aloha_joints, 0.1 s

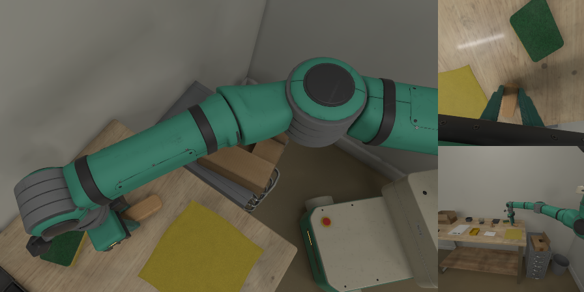R joints 29 84 -93 46 87 -95 -6, 787 -121 885, -18 -8 -98, 39 -92 0, 35. Camera 667 23 1572, -14 -37 -92, -98 17 8
[0.509, 1.474, -1.628, 0.805, 1.521, -1.656, -0.102, 0.27]

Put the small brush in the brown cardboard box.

[0.522, 1.481, -1.625, 0.834, 1.518, -1.659, -0.081, 0.00]
